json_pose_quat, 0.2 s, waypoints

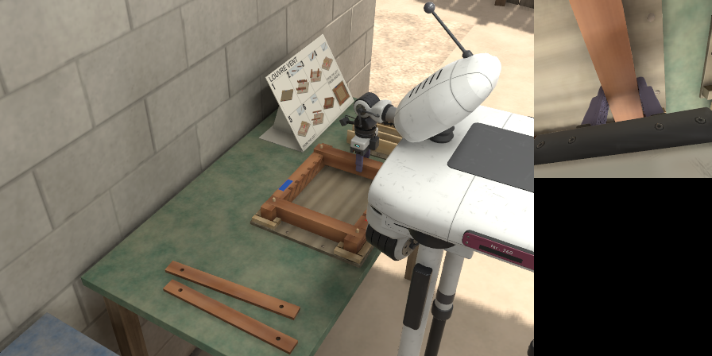R 512 -431 60, 0 0 -100, 1 -100 0, 40. Base. Camera -81 1002 1171, 45 -66 -60, -84 -54 -4
{"arm": {"position": [0.512, -0.431, 0.060], "rotation": [0.001, -1.000, -0.003, 0.002], "gripper": 0.040}, "base": [0.000, 0.000, 0.000]}

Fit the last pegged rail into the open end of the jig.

{"arm": {"position": [0.512, -0.430, 0.046], "rotation": [0.002, -1.000, -0.003, 0.001], "gripper": 0.000}}
